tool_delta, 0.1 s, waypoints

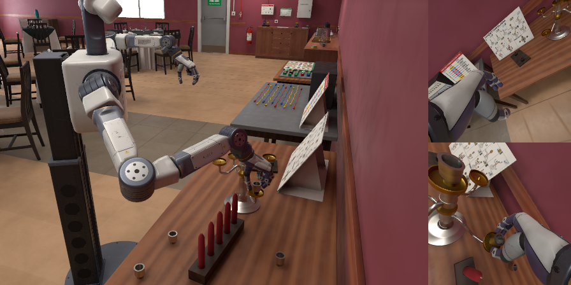R 157 590 985, -1 100 -1, 95 1 32, 35, tips 15 21 124, 23 71 125, 6 71 124, -10 41 59, -22 40 53. L -134 395 1698, 0 100 0, -97 0 24, 55, tips 15 -12 125, 24 -82 125, 6 -82 126, -10 -40 66, -21 -39 59. Base. Camera 769, 1 40 92, 100 -2 0

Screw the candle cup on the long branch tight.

R499501499499501470499t500500500i500500500m500500501r500500504l500500503 L500499500500500501501t500500500r500500500l500500498 B500500500
